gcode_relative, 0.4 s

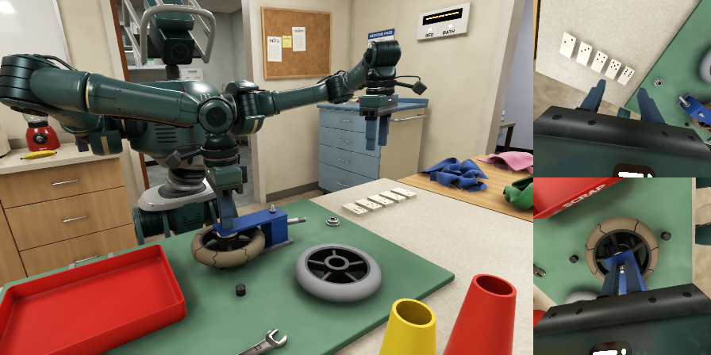R 463 -35 98, -1 -1 -100, -99 14 1, 12. L 462 385 195, 0 0 -100, 27 -96 0, 56. Base. Camera 970 -215 360, -83 46 -31, 49 87 -5

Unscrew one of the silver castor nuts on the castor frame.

T1 G91 G1 X-0.3 Y-0.5 Z0.4 A0.0 B0.1 C48.9 S7.0
